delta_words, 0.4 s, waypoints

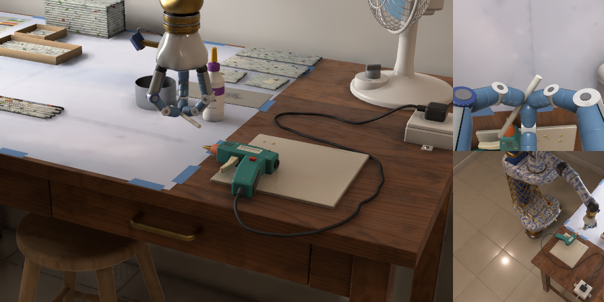R -68 478 1194, 0 100 1, 86 0 50, 4, tips 0 -14 132, 7 4 133, -7 4 132. Camera 1282, 1 42 91, 100 -2 0

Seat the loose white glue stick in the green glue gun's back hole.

R right 30 up 15 near 21 tipaway 4 cw 19 close 4t500503499i496498497m503498497
